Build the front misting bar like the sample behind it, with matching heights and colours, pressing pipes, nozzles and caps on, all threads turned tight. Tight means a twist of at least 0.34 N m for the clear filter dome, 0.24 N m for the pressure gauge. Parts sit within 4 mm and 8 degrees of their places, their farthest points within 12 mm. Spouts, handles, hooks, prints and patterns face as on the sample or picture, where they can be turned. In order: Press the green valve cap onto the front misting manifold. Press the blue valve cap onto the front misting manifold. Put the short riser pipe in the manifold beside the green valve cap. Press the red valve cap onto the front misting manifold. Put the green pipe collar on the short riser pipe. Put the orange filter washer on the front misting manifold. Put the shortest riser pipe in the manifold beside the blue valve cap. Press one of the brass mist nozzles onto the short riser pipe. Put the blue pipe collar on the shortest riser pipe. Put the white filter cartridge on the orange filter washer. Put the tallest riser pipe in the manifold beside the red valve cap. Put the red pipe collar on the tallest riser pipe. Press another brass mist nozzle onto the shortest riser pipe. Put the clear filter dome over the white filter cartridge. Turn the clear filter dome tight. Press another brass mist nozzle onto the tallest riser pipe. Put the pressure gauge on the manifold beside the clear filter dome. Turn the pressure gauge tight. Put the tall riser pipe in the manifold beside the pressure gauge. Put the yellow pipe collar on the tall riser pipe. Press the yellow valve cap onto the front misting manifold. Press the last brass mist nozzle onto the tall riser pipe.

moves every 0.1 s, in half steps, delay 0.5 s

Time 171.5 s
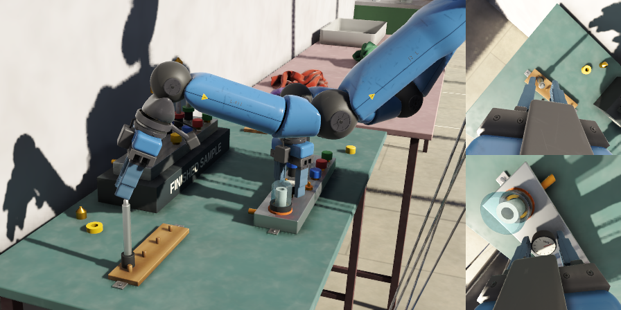C520 R540646597500600500423500563053e613594631 L452615522460591493483500598032e553579539

R500500500500392500500
R500498500501392501500
R500498500501392501500
R503500500500392500500
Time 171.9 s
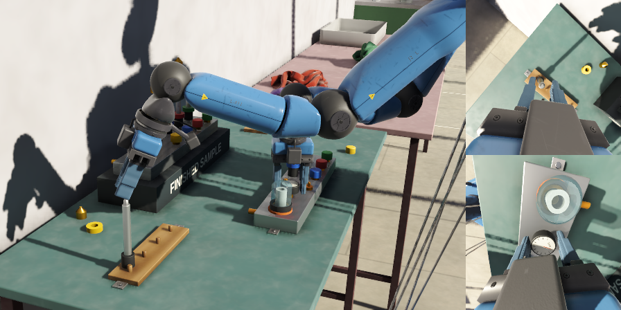C520 R541646597500600500401500486053e613594631 L452615522460591493483500598032e553579539

R501500501500392500500
R500500500500398500500
R500500500500436500500
hold
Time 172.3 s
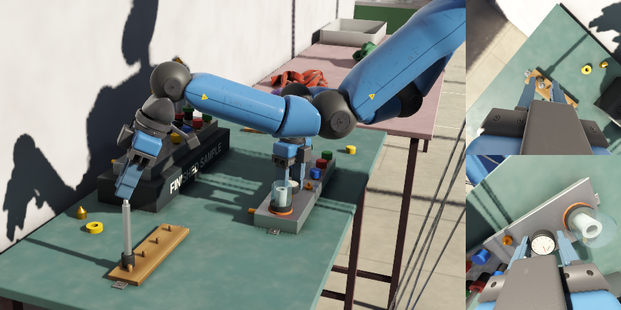C520 R540646597500600500443500418053e612594631 L452615522460591493483500598032e553579539

hold
R500498500500500500483
hold
hold
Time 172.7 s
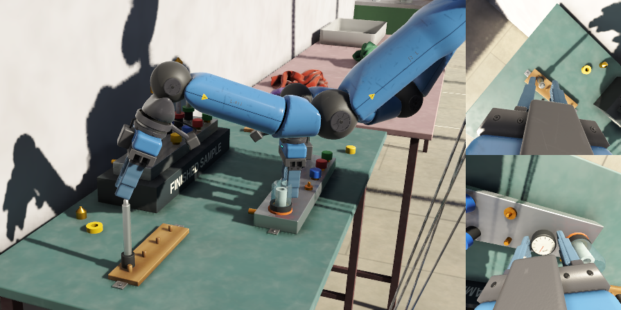C520 R541646597500600500516500401053e613594631 L452615522460591493483500598032e553579539

hold
hold
hold
hold
hold
